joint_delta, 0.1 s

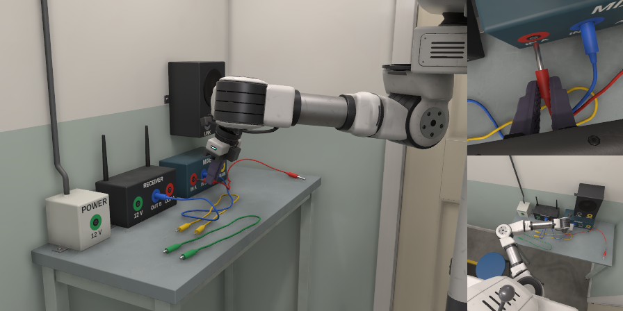R joints -48 97 94 117 -74 -76 -72, 750 -75 60, 37 0 -93, -1 -100 0, 12. Torso joints 637. Base. Camera 130 992 398, 45 -87 -22, -89 -46 0

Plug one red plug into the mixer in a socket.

R504498500490500501507488 B500500500
